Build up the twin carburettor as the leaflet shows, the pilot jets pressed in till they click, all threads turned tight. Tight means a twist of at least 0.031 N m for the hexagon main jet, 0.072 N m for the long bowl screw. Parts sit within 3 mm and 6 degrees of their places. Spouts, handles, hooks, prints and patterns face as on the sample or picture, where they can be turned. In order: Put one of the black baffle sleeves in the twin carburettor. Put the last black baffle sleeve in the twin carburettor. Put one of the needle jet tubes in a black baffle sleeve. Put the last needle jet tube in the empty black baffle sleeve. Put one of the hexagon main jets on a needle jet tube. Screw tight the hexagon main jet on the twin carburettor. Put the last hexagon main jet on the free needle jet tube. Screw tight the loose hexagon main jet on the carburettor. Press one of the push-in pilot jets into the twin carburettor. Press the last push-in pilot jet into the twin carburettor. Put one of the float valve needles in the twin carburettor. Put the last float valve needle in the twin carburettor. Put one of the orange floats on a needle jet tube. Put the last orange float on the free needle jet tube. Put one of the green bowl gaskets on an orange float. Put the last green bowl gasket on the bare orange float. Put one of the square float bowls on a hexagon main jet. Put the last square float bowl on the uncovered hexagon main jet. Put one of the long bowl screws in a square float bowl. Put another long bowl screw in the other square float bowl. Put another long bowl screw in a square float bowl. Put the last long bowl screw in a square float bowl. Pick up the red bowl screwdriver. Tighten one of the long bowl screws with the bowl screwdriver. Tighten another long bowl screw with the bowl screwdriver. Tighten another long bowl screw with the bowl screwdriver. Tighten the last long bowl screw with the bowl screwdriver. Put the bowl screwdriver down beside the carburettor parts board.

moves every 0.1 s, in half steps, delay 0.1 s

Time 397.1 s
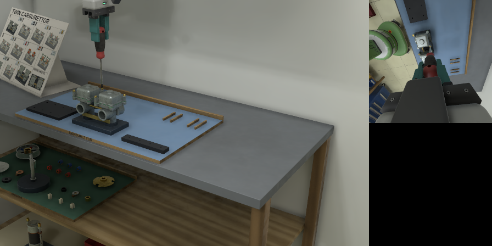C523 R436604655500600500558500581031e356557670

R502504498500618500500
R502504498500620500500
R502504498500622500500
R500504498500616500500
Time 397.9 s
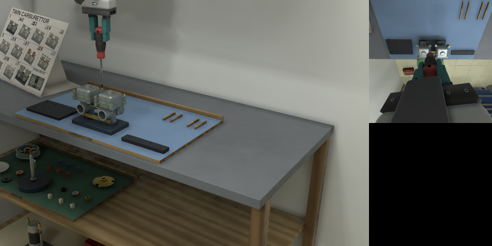C523 R437604655500600501589500455031e356554671

R500504500500540500500
R500504500498546500500
R500504498500572500500
R498504498500602500500e500512498
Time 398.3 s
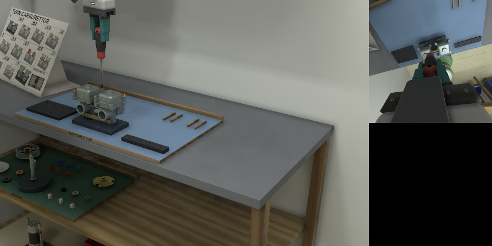C523 R437604655500600500570500429031e356554671

R498504498500618500500
R498504500500616500500
R498504498500588500500
R500504498500558502500
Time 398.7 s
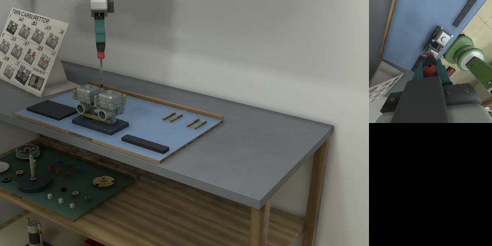C523 R437604654500600500493500400031e356554671

R500504500500544502500
R498504500500542500500e497512497
R498504500500542500500
R498504500500546500500
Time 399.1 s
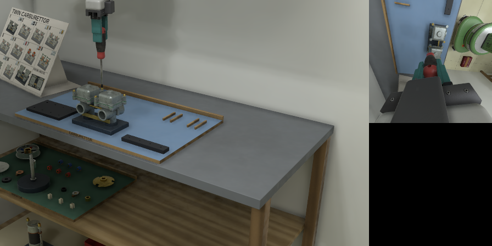C523 R437604654500600500463501407031e356555671

R498504500500572502500
R498504500500600500500
R498504500500616500500
R498504500500620500500e500504498
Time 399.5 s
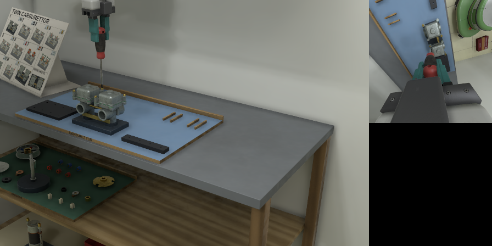C523 R436604654500600500421500439031e356554671

R498504500500622500500
R500504500500622500500
R500504502500620500500e502504498
R500504502500620500500
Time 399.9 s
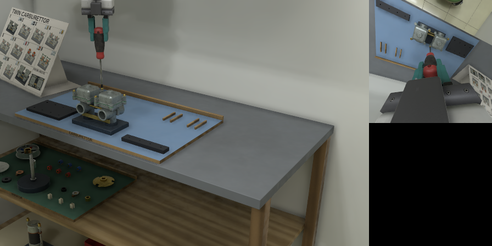C523 R436604654500600500402500522031e356555671

R500504502500622500500
R500502500500614500500
R500498500500572500500
R500492500500520500500e500508500
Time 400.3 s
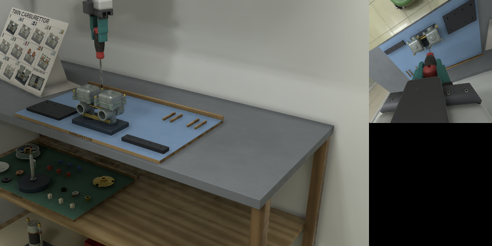C523 R436604655500600500448500586031e355554670

R500490498500458500500e502506500
R500496498500410500500e502496500
R500498498500388500500
R500500498500384500500
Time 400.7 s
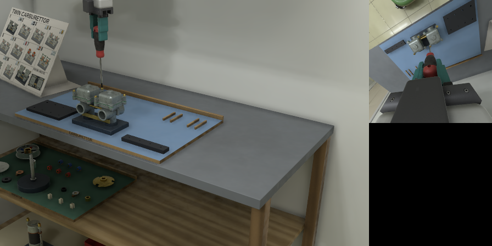C523 R436603655500600500420500560031e356555670

R500498498500384500500e502506500
R500498498500382500500e500490502
R500498498500382500500
R500500500500382500500e506500499
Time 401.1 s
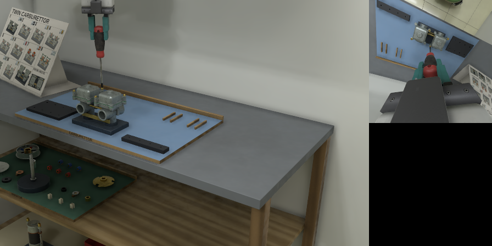C523 R436603654500600500402500479031e356555671

R502500500500382500500
R502498500500382500500e506492501
R502498498500384500500e503488503
R500500498500384500500
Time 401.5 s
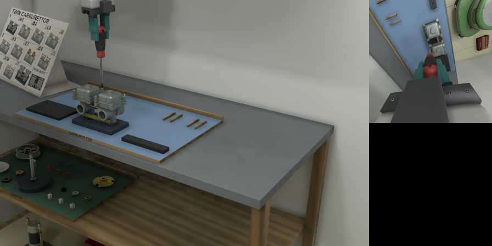C523 R437603654500600500451500413031e356554671

R500500500500382500500e502508500
R502498500500382500500
R502498500500382500500e500496502
R500500502500382500500e500492500
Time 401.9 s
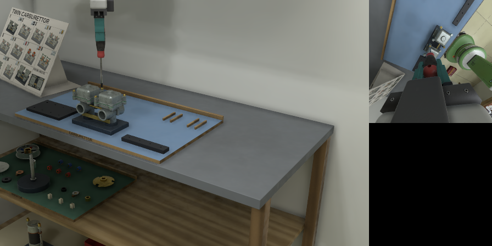C523 R437603654500600500534500406031e357555671

R498500502500382500500e498496500
R500500500498382500500
R500498500500382500500e496498501
R500498502500382500500e500490500
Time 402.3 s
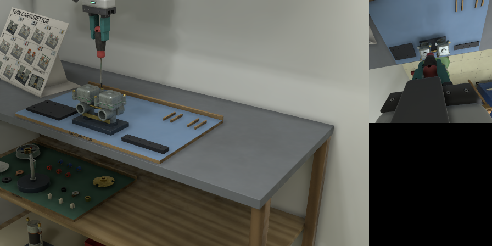C523 R437603655500600500593500464031e357555671

R500498502500382500500
R500500500500390498500e498506498
R500506500500430500500
R498510500500474500500
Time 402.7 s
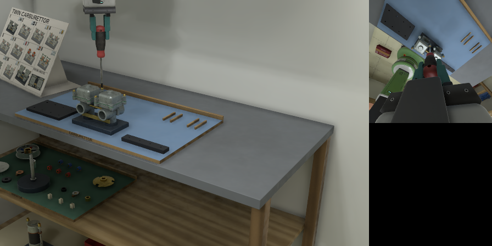C523 R437604655500600500590500545031e356555671

hold
R500502498500500500500
hold
hold
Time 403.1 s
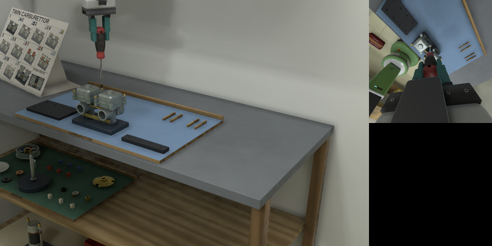C523 R437604655500600500588500547031e356556671

hold
R500504500500548500500
R500504498500596500500e496492501
R500504498500618500500
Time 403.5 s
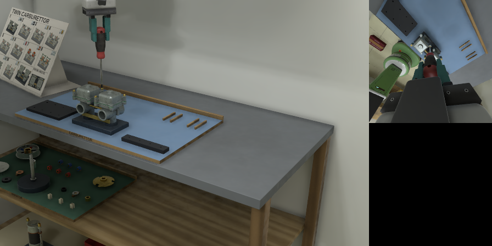C523 R437604655500600500599500516031e356555671

R500504498500620500500
R500504498500620500500e502508498
R500504498500620500500
R500504498500620500500
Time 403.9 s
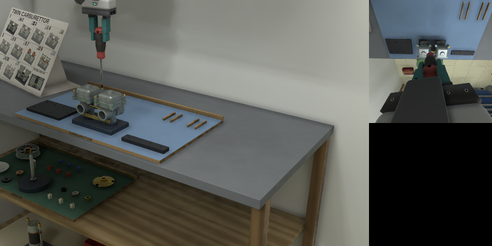C523 R437604655500600500583500445031e356555671

R500504498500620500500
R500504498500620500500
R498504498500620500500
R498504498500620500500
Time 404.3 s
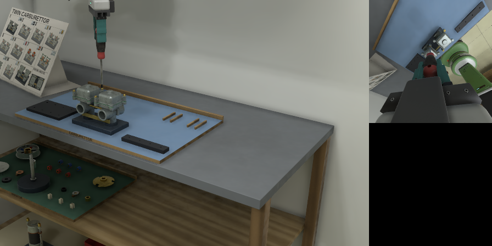C523 R437604654500600500513500401031e356554671

R498504498500620500500e498512498
R498504498500622500500
R498504500500622500500
R498504500500620500500
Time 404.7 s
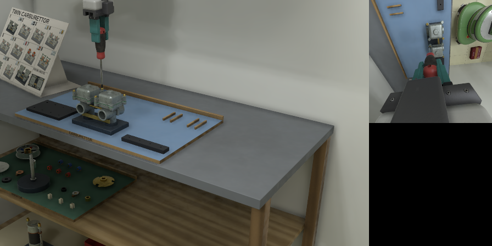C523 R436604654500600500425501433031e356554671

R498504500500620502500e498510500
R500504500500620502500
R500504500500620500500
R498504502500620500500
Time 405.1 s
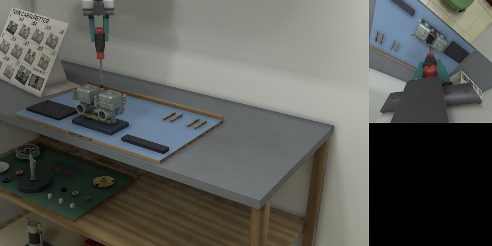C523 R436604654500600500400500502031e356555671

R498504502500620500500
R500504502500620500500
R500502500500612502500
R500498500500574500500e504510499
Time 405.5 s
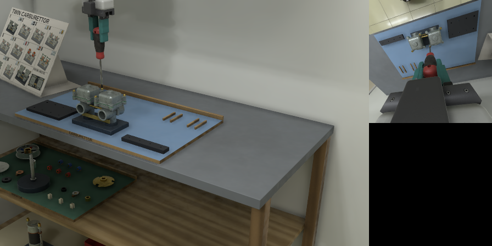C523 R436604655500600500443500582031e355554670

R500492500500522500500
R500492498500460500500e504498501
R500494498500410500500e504492501
R500498498500388500500
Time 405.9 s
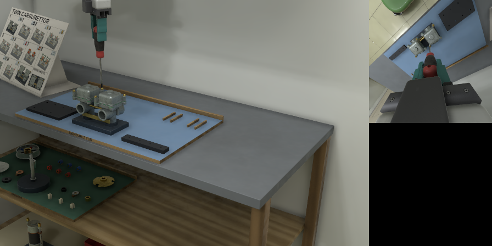C523 R436603655500600500435500576031e356554671

R500500498500384500500
R500500498500382500500e502504500
R500498498500382500500e500488502
R500498498500382500500
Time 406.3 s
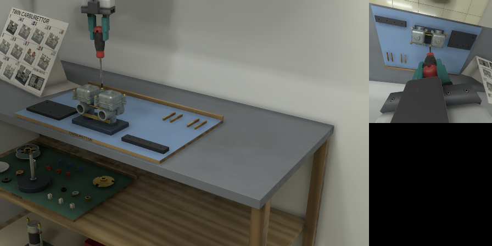C523 R436603654500600500400500501031e356555671

R502498498500382500500
R502500498500382500500e506502501
R500500500500382500500e500484502
R500498500500382500500
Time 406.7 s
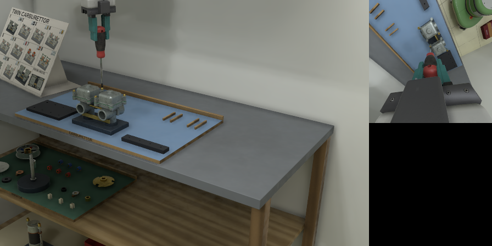C523 R436603654500600500442500419031e356554671

R502498500500382500500
R502500500500382500500e502508500
R502500500500382500500
R500498500500384500500e502494500
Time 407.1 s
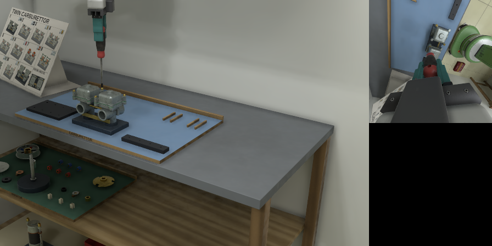C523 R437603654500600500513500401031e357556671

R500498500500384500500e502494500
R500498502500382500500e500500500
R500500502500382500500e500500500
R500500502500382500500e496488501
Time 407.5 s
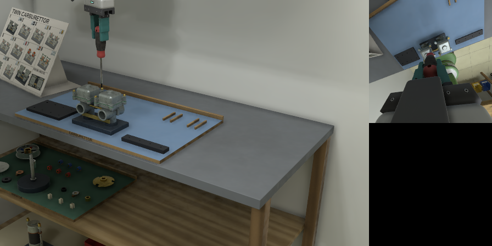C523 R437603655500600500589500454031e357555671

R500498500500382500500
R500498500500382498500
R500500500500390498500e497510497
R498506500500430500500
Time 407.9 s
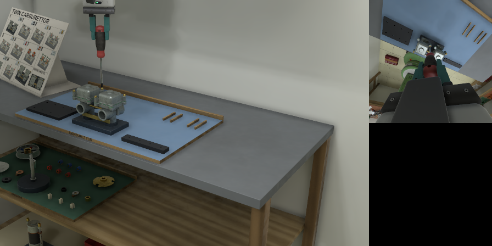C523 R437603655500600500597500526031e356556671

R498510500500474500500
R500508500500496500500
hold
hold
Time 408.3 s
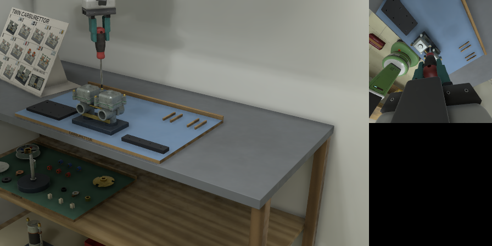C523 R437604655500600500589500546031e356556671

R500504500500548500500
R500504498500594500500
R500504498500616500500e498486502
R500504498500620500500
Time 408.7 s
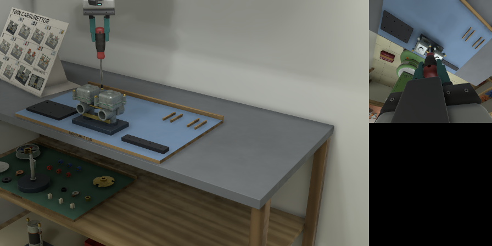C523 R437604655500600500600500495031e356555671

R500504498500620500500e504504499
R500504498500620500500
R500504498500620500500
R500504498500620500500
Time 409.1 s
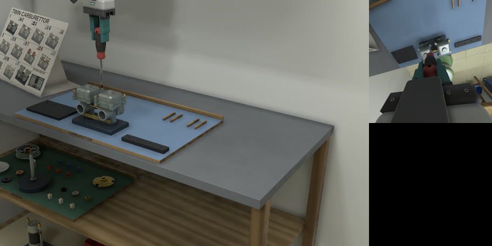C523 R437604655500600500561500421031e356555671

R500504498500620500500e500504500
R500504498500620500500
R498504498500620500500
R498504498500620500500
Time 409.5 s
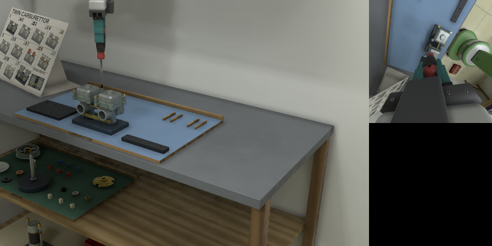C523 R437604654500600500470500404031e356554671

R498504498500620500500e500510498
R498504500500620500500
R498504500500620500500
R498504500500620500500
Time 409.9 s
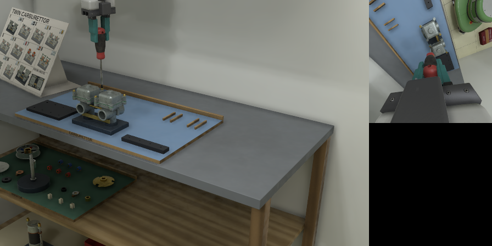C523 R436604654500600500413500450031e356555670

R498504500500620500500e500504498
R500504500500620500500
R500504500500620500500
R500504500500620500500e498502500
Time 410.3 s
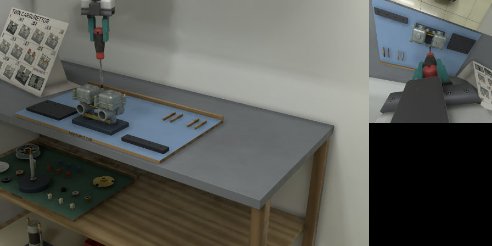C523 R436604654500600500406500533031e355554670

R500504500500620500500
R500502502500612500500
R500498500500572500500
R500492500500522500500
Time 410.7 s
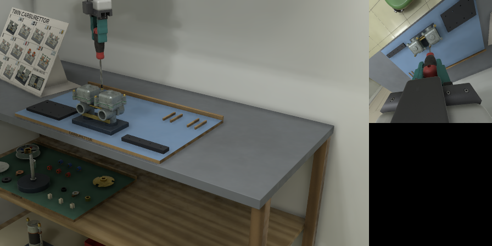C523 R436604655500600500452500588031e355554670

R500490498500460500500
R500494498500410500500
R500500498500388500500
R500500498500384500500e504512499
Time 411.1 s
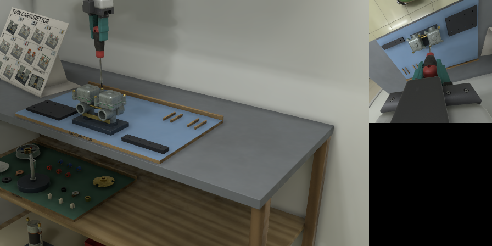C523 R436604654500600500409500542031e356556670

R500498498500382500500e504494501
R500498498500382500500e500488502
R500500498500382500500
R502500498500382500500e506504501
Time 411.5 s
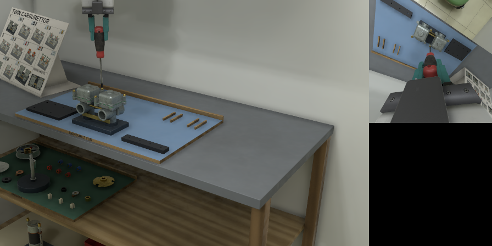C523 R436603654500600500405500469031e356555670

R502498500500382500500e502490502
R500498500500382500500
R500498500500382500500e502500500
R502500500500384500500
